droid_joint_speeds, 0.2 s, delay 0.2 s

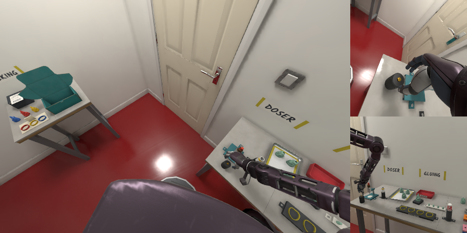R joints 53 63 -116 100 -21 -13 87, 351 -234 90, 0 0 -100, 76 65 0, 46, tips 12 10 104, 20 68 105, 5 69 105, -8 35 49, -19 34 44. Torso joints 878. Base. Camera 118 18 786, 52 17 -84, 30 -95 0

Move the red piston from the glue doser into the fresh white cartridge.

[0.24, 0.06, 0.17, 0.49, 0.76, -1.28, 0.54, 0.41, 0.000, 0.000, 0.000, 0.000, 0.000, 0.000, 0.005, 0.001, 0.000, 0.000, -0.003, 0.008, 0.006, -0.008, 0.011, 0.000, 0.000, 0.000, 0.00]
